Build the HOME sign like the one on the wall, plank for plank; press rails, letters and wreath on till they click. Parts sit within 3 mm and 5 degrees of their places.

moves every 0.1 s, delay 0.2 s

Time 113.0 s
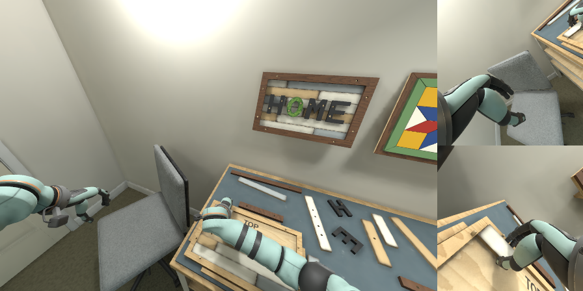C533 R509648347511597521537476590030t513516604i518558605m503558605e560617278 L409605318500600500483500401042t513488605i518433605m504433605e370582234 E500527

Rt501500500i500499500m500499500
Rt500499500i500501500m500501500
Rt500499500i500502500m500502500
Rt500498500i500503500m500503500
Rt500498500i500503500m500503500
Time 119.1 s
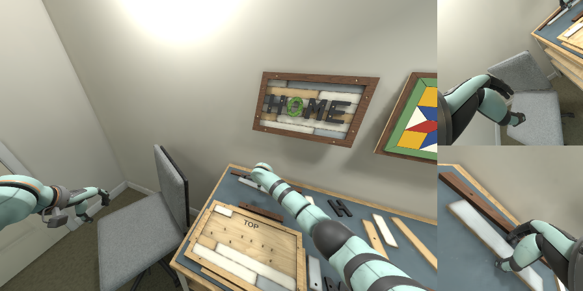C533 R555651383502600501553498585042t513512604i518567606m504566605e571598293 L409605318500600500483500401042t513488605i518433605m504433605e370582234 E500527

Rt500504500i500494500m500495500
Rt500504500i500494500m500495500
Rt500504500i500494500m500495500
Rt500501500i500498500m500499500
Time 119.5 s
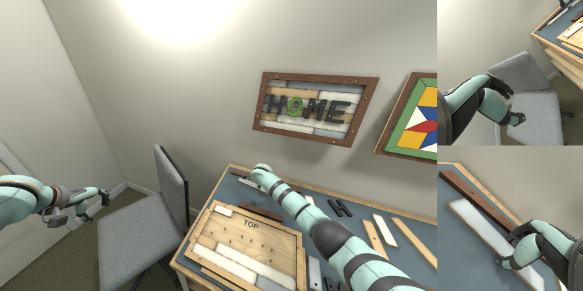C533 R555651383501600501553498585033t513516605i518561606m504561605e571598293 L409605318500600500483500401042t513488605i518433605m504433605e370582234 E500527

Rt500506499i500496499m500499499
Rt501512498i499494498m500498499
Rt501515497i499491498m500496499
Rm500496499
Rt501515497i500490498m500495499
hold
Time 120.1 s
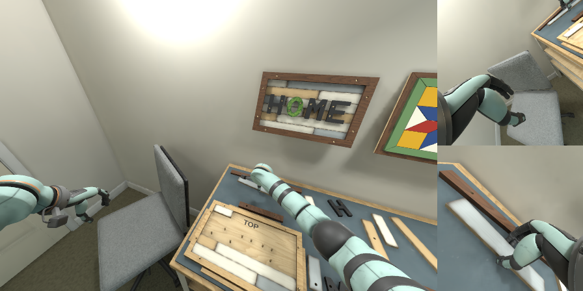C533 R555651383501600501553498585030t513517604i518559605m504560605e571598293 L409605318500600500483500401042t513488605i518433605m504433605e370582234 E500527

Rt502514497
Ri500492498
Rt501515497
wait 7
R501488499
R501479499e506494503
R501478499
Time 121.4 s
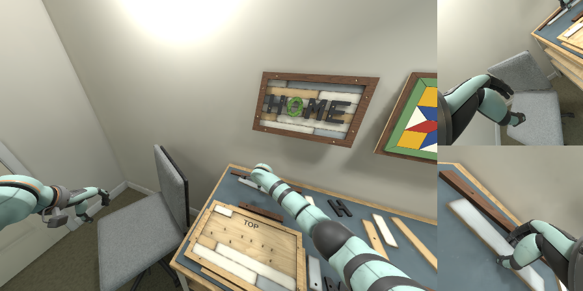C533 R555651383501600501553498585030t513517604i518559606m503559605e571598293 L409605318500600500483500401042t513488605i518433605m504433605e370582234 E500527

R501480499
R501488499
R501495499
hold
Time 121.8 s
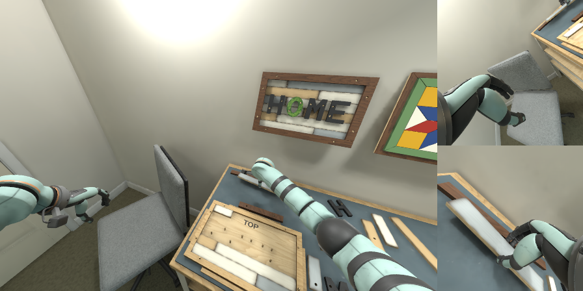C533 R555643383501600501553498585030t513517604i518559606m503559605e573596294 L409605318500600500483500401042t513488605i518433605m504433605e370582234 E500527

hold
R499492490501499500500
R497487480502498499500
R495489471503498497500
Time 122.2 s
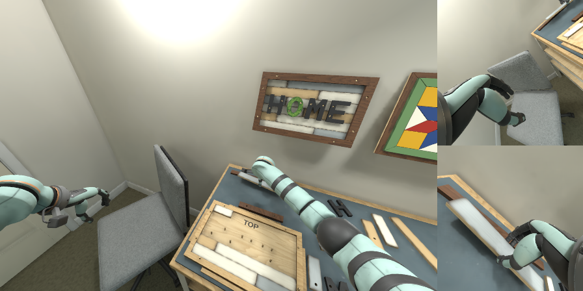C533 R555641383502600501553498585030t513517604i518559606m503559605e574596294 L409605318500600500483500401042t513488605i518433605m504433605e370582234 E500527

R493494463503497496500
R491497455504496495500e517525473
R489499448505495494500e516526469
R488500443504495494500e512526466
